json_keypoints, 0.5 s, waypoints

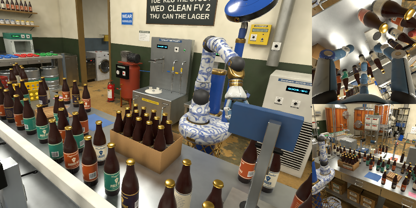R 380 302 283, 32 24 -92, 72 57 40, 56, tips 0 -36 146, 31 18 146, -31 18 146. Base. Camera 1250 480 632, -77 -54 -34, -59 80 5
{"arm": {"points": [342.1, 273.7, 393.1, 353.0, 281.0, 268.0, 407.8, 323.9, 298.2], "thumb": [0.0, -36.0, 146.4], "index": [31.0, 17.8, 146.3], "middle": [-31.2, 18.2, 146.5]}, "base": [0.0, 0.0, 0.000]}

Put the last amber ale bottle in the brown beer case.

{"arm": {"points": [332.0, 357.2, 374.7, 343.8, 368.2, 249.8, 392.0, 417.4, 281.8], "thumb": [0.0, -34.9, 146.4], "index": [30.5, 17.4, 146.2], "middle": [-30.4, 17.9, 146.4]}, "base": [0.0, 0.1, 0.000]}
